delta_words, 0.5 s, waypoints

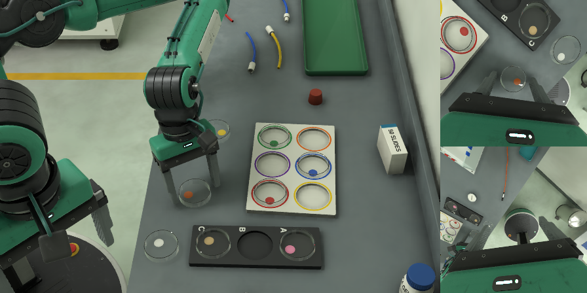R -211 560 375, 0 100 0, -75 0 -66, 110. L -96 842 723, 11 97 -23, -90 0 -44, 74. Camera 1685, -4 71 70, 100 6 0

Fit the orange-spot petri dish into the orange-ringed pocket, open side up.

R right 0 tipaway 0 L down 1 away 1 close 19
